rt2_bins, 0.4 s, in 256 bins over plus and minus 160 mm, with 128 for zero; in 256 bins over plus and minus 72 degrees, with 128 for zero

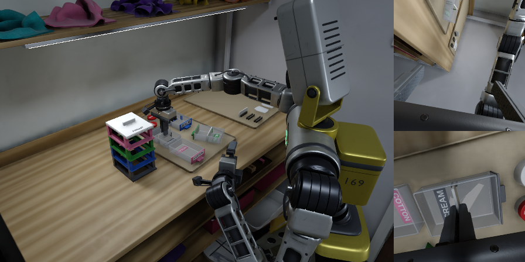R 601 -272 50, 0 0 -100, 91 -41 0, 3. L 265 -27 146, 0 -99 -17, 0 -17 99, 110. Base. Camera 176 742 738, 22 -82 -53, -96 -27 1

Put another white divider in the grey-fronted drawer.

0 128 128 118 129 128 128 214 128 128 128 128 128 128 0 128 128 128
